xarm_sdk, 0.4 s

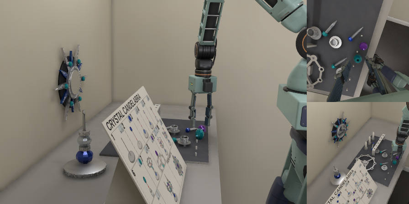R 354 -246 883, 0 0 -100, -86 -51 0, 53. Base. Camera 337 1082 1268, 15 -96 -23, -99 -16 2
arm.set_servo_cartesian([354.2, -246.2, 882.5, -179.8, 0.1, -59.2])
arm.set_gripper_position(326)
base.move(0.0, 0.0, 0.0)

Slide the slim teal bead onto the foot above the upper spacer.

arm.set_servo_cartesian([354.5, -244.8, 861.8, -179.9, 0.1, -59.1])
base.move(0.1, 0.0, 0.0)
